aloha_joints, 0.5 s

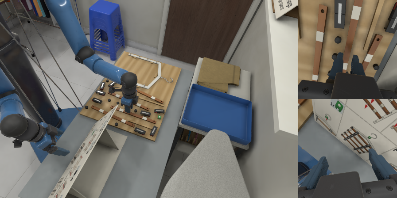R joints 30 -13 134 26 -111 -68, 365 -276 136, 33 29 -90, 75 -66 6, 94. L joints -20 22 83 0 -105 20, 535 46 61, 0 0 -100, 0 -100 0, 21. Torso joints 670. Base. Camera 770 -510 920, -14 60 -78, 94 33 8
[-0.357, 0.382, 1.441, -0.001, -1.826, 0.355, 0.23, 0.530, -0.221, 2.345, 0.460, -1.936, -1.185, 1.00, 0.670, 0.000, 0.000, 0.000]

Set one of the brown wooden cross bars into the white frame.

[-0.355, 0.370, 1.350, 0.003, -1.715, 0.344, 0.23, 0.530, -0.221, 2.345, 0.460, -1.936, -1.186, 1.00, 0.670, 0.000, 0.000, 0.000]
